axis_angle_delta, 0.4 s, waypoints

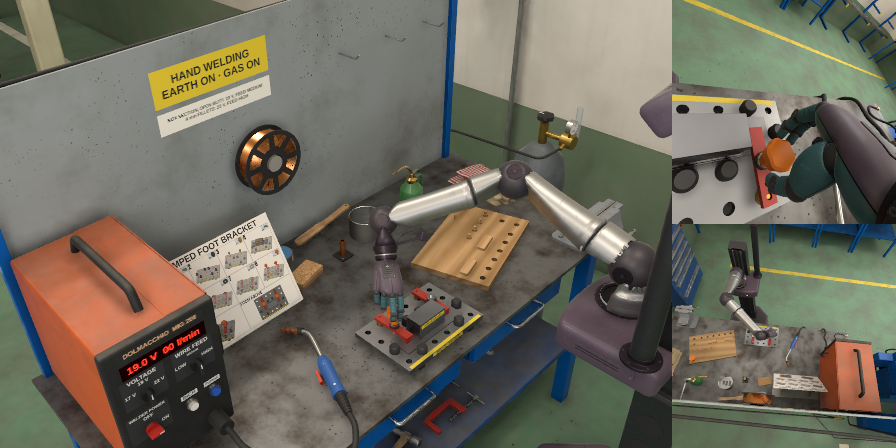R 509 338 109, 1 1 -100, -78 62 0, 46, tips 15 17 124, 24 77 125, 6 77 125, -9 40 66, -21 39 59. Base. Camera -437 1335 1332, 63 -54 -57, -67 -74 -5

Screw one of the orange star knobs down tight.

position: 0.0 -0.2 0.0; rotation: -0.08 0.12 0.99 4.8; gripper: 3.0; thumb: 0.0 1.0 0.0; index: 0.0 -1.0 0.0; middle: 0.0 -1.0 0.0; ring: 0.0 0.0 -0.1; little: 0.1 0.0 -0.1
base: 0.0 0.0 0.0
